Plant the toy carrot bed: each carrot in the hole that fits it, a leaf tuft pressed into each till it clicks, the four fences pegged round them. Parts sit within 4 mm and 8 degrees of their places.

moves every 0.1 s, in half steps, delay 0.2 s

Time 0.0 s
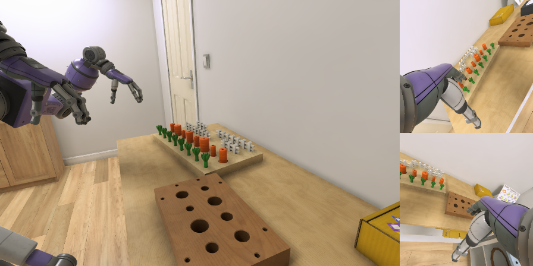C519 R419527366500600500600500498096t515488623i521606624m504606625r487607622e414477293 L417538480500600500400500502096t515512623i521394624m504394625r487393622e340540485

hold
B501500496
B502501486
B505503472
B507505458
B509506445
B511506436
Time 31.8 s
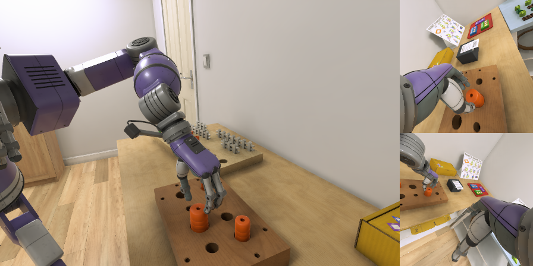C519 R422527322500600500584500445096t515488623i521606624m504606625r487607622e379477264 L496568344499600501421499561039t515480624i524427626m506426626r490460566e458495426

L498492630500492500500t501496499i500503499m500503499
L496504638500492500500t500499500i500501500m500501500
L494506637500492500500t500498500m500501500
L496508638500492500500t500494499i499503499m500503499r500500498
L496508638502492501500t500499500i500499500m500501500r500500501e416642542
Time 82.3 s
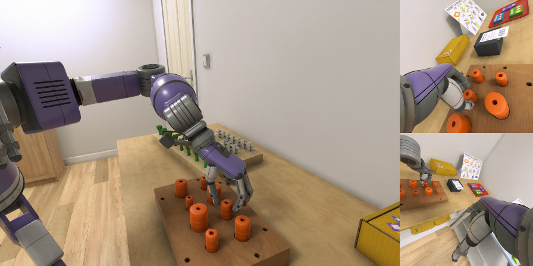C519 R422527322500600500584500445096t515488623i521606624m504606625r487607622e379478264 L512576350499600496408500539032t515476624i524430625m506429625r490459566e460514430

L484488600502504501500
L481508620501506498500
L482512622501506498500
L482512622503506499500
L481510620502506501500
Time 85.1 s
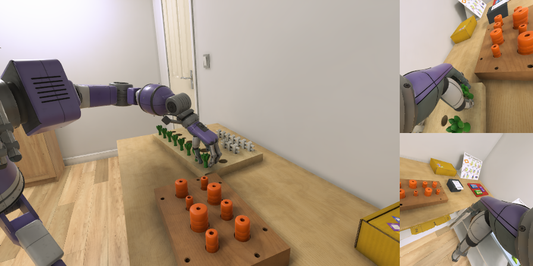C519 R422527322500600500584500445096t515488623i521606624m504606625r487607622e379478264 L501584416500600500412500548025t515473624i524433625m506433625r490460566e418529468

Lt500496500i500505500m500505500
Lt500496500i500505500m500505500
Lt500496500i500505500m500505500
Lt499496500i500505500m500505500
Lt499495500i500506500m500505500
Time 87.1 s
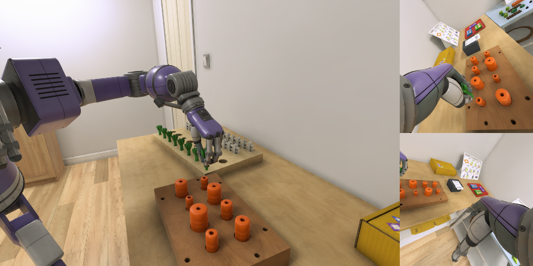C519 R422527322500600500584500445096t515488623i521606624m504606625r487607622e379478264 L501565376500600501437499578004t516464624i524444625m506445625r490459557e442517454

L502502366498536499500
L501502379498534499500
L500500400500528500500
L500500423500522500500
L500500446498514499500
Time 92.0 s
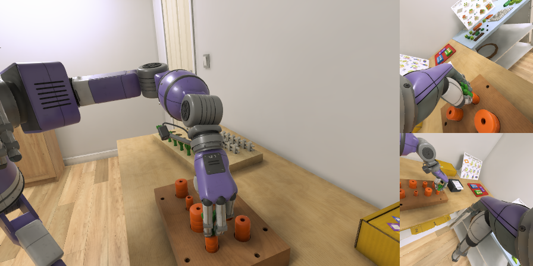C519 R422527322500600500584500445096t515488623i521606624m504606625r487607622e379478264 L502574328500600500479500598006t514465624i525442625m506446624r489457556e465513417

Lt500514500i499485500m500482501r501503507
Lr501502507
Lm501494500
Lt501502500r500500503
hold
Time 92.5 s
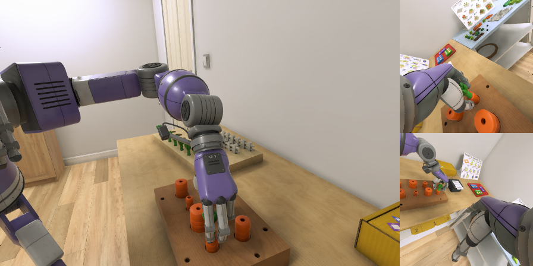C519 R422527322500600500584500445096t515488623i521606624m504606625r487607622e379478264 L502574328500600500479500598036t514479624i524427625m506427625r490460563e465513417

hold
Lr500500501
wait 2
L500498500
L500494500
L500492500
L499490502
L499486502
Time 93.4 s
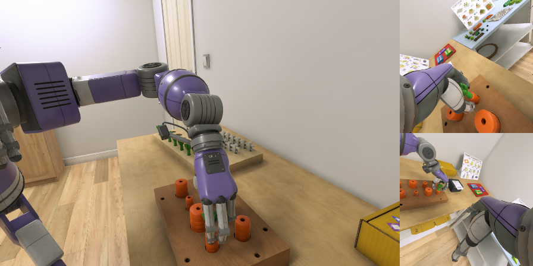C519 R422527322500600500584500445096t515488623i521606624m504606625r487607622e379478264 L502573328500600500479500598040t515481624i523426625m507426625r490460566e465513417

L498484499e500500500
L498484499e501500498
L500482500e501494503
L500468500e499488502
L499452502t500498500i500502500m500502500e498488503
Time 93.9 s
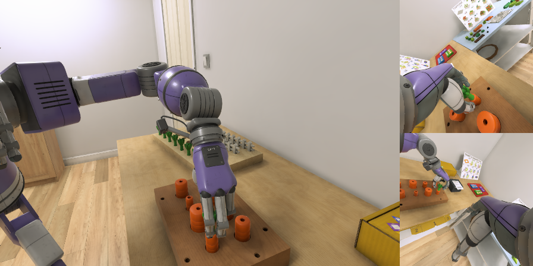C519 R422527322500600500584500445096t515488623i521606624m504606625r487607622e379478264 L501570329500600500479500598040t515481624i523426625m507426625r490460566e465512417

L500434512500496500500t500495500r500500499e494476510
L498434529500492500500t500498500r500501500e488478528
L495466570500484500500t500494499i500503500m500502500r500500499
L492502610500474500500t500501500i500501500m500500501r500500501
L488522628499470502500
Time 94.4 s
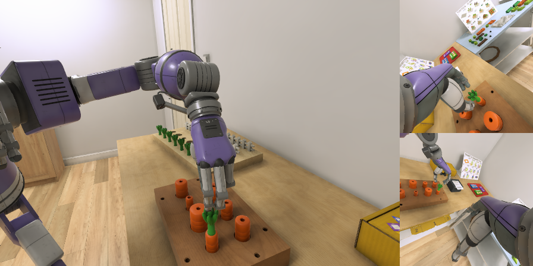C519 R422527322500600500584500445096t515488623i521606624m504606625r487607622e379478264 L501556331500600500476500597035t515477624i523427625m507427625r490460566e463508421

L488524631501468503500i500499500m500499500
L488522631502468501500
L488522631502468501500
L488522628500468500500
L489522627500468500500
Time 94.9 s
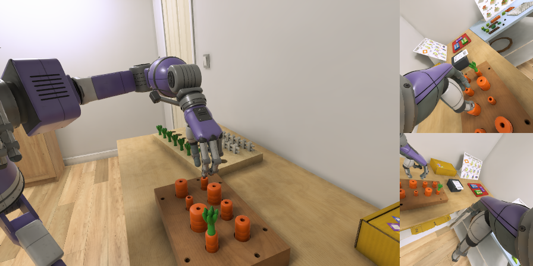C519 R422527322500600500584500445096t515488623i521606624m504606625r487607622e379478263 L499560364500600500451500587035t515478624i523428625m507427625r490460567e448514448

L489524629502470501500
L488524631502470501500e413540548
L489522629502468501500e413532539
L489522629502468501500e416530531
L491518614500472500500e425526523
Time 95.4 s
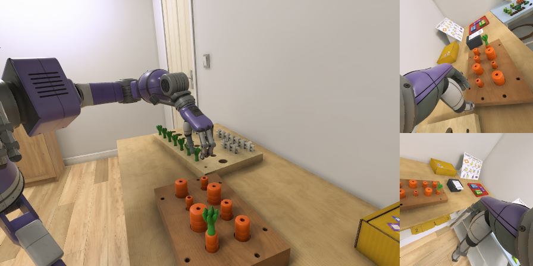C519 R422527322500600500584500445096t515488623i521606624m504606625r487607622e378478263 L495566398500600499428501570036t515478624i523428625m507427625r490460567e425527466

L492518598500476500500
L494512571502482501500
L495510551502488501500
L499504525
L499502509500498500500
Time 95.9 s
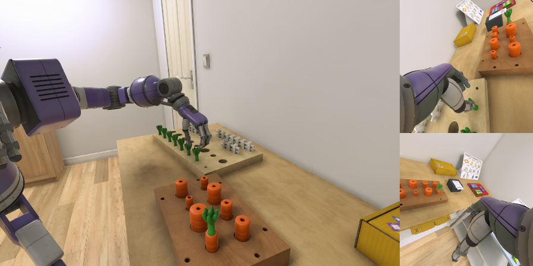C519 R422527322500600500584500445096t515488623i521606624m504606625r487607622e379478264 L493571426500600499413500550036t515478624i523428625m507427625r490460567e406533471

L500500500
hold
hold
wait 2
L503516499
L504534498
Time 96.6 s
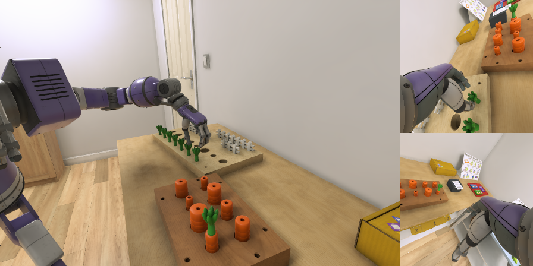C519 R422527322500600500584500445096t515488623i521606624m504606625r487607622e379478264 L493571430500600500412500548036t515478624i523428625m507427625r490460567e405534471

L504544498
L501546498t500497500i500503500m500503500
L500544500t500495500i500505500m500505500
L499536502
L500520500t500496500i500505500m500505500
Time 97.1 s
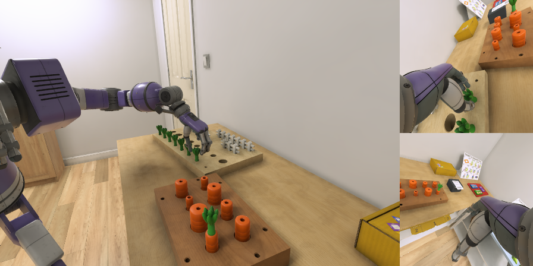C519 R422527322500600500584500445096t515488623i521606624m504606625r487607622e379478264 L493578429500600500412500548036t515478624i523428625m507427625r490460567e405535471

Lt500496500i500505500m500505500
L500500500i500505500m500505500
Lt500496500i500505500m500505500
Lt500496500i500505500m500505500
Lt500496500i500505500m500505500
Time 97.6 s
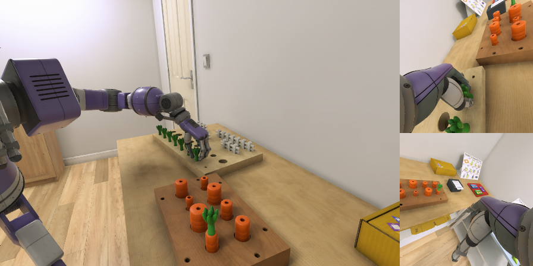C519 R422527322500600500584500445096t515488623i521606624m504606625r487607622e379478264 L493584429500600500412500548020t515471624i523437625m506436625r490460567e405535471

Lt500496500i500505500m500505500
Lt499496500i500505500m500505500
Lt499496500i500506500m500505500
Lt500499500i500502500m500501500
Lt501494498i499503498m500502498r500500499
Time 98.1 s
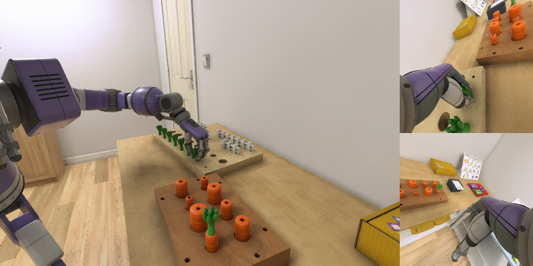C519 R422527322500600500584500445096t515488623i521606624m504606625r487607622e379478264 L493584429500600500412500548008t515466624i524443626m507443625r490460567e404535471

L500496500t502487496i498505497m499504497r500500497
L501478498t502484495i498507497m499506497
L503458490t502486495r500500497
L512450458500506500500t501489496i499506498r500500497
L519456423500512500500t501492497m500505498r500500497e557470490
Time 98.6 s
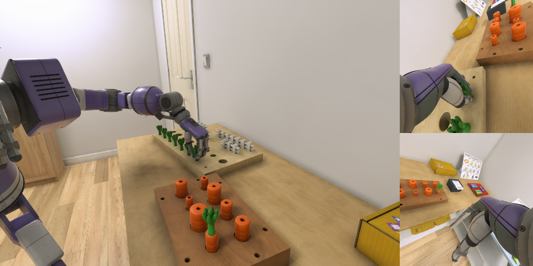C519 R422527322500600500584500445096t515488623i521606624m504606625r487607622e379478264 L493583429500600500412500548005t515464624i523445625m506444625r490460564e405535471

L528464393502518501500r500500497
L532470379500520500500i499505498m500504498r500500497
L534470371500520500500t501490497
L533472373500518500500r500499497
L532472370498520499500t501489496
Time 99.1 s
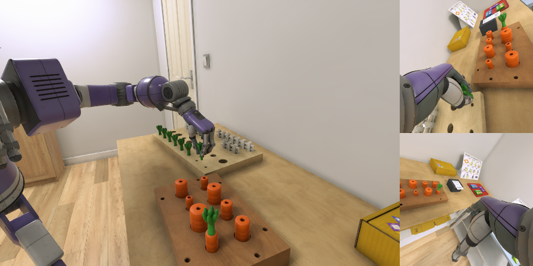C519 R422527322500600500584500445096t515488623i521606624m504606625r487607622e379478264 L499572408500600500419500558005t515465624i524445625m506445625r490460560e421528467

L531474372498520499500t502488496i499505498m500505498
L533472373498520499500t502487496i499506498r500499499
L535470369500520500500t502487496i499507498m500506498
L534472371500520500500m499506497r500499499e574462402
L531472372498520499500r500499499
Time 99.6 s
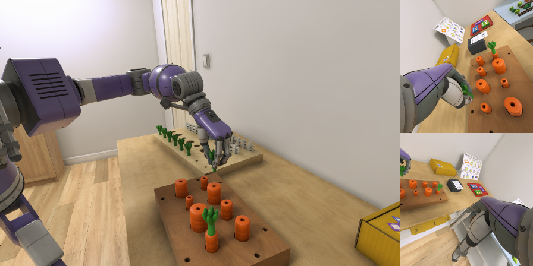C519 R422527322500600500584500445096t515488623i521606624m504606625r487607622e379478264 L508564373499600500430500572004t515464624i524445625m506445625r490459557e446515450

L527476386498518499500
L526476399499516497500
L519484427499510497500
L512488449498508499500
L508494475t501489497i498506498m500504499
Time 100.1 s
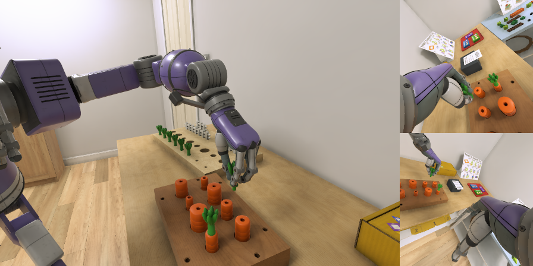C519 R422527322500600500584500445096t515488623i521606624m504606625r487607622e379478264 L516557342499600501444499583004t515464624i524446625m506445625r490457556e462506424

Lt501491497i498505498m500503499
L500500500
hold
hold
hold
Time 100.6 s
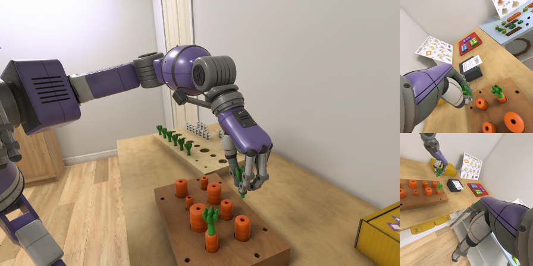C519 R422527322500600500584500445096t515488623i521606624m504606625r487607622e379478264 L518556335500600500447500585004t515465624i524445625m506445625r490457556e464506417

hold
L500516500501500498500
L500532500502500497500
L500546500
L501552498501500498500
L500546500
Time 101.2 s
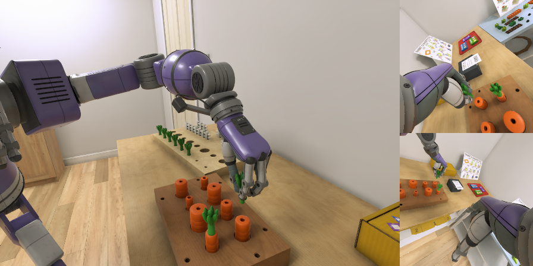C519 R422527322500600500584500445096t515488623i521606624m504606625r487607622e379478264 L518560335501600501447500585004t515465624i524445625m506445625r490457556e464506417

L500532500
L500526500
L500522500
hold
L500504500
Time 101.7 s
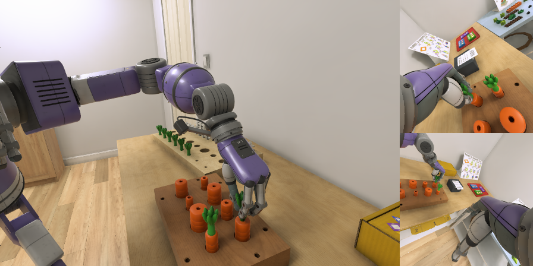C519 R422527322500600500584500445096t515488623i521606624m504606625r487607622e379478264 L518570335502600501447500585004t515465624i524445625m506445625r490457556e465510416

hold
L500500500
L500500500t501489497i498506498m500504498
L500508500t501486495i498507497m500505497
L500516500i498508497
L500522500e501512498
L499530502t501484495i499508497m500506498e503518499
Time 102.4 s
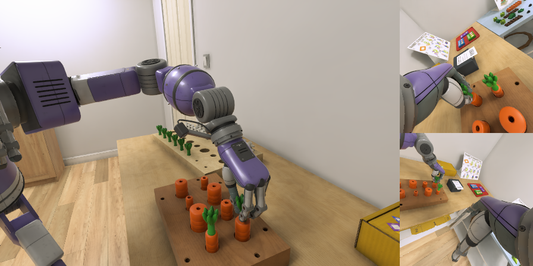C519 R422527322500600500584500445096t515488623i521606624m504606625r487607622e379478264 L518571334502600501447500585004t515465624i523445625m506445625r490457556e465510416

L501536503t502482494i498509497m500506498
L501540503t502480493m500508497
hold
L500536504i499508496
L500524504
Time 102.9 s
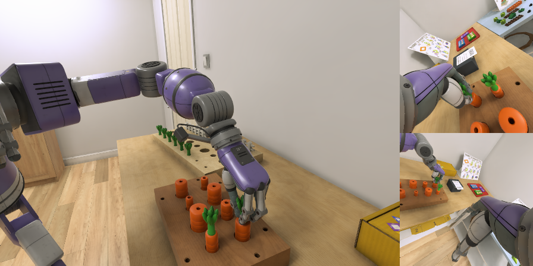C519 R421527322500600500584500445096t515488623i521606624m504606625r487607622e379478264 L518573334503600500447502585003t515465624i523447625m506447623r490457556e465512416

L498508503
L498494503
L499484502
L500484500m499509496
Lm499510495
